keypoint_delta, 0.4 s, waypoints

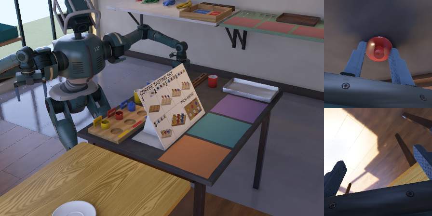R -614 794 1612, -1 100 0, 93 1 37, 110. L 120 984 2265, 0 100 1, 84 0 55, 38. Base. Camera 1007, 0 47 88, 100 0 0

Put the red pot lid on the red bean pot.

R500500500500500499500500501 L500500500496500497503499502 B500500500
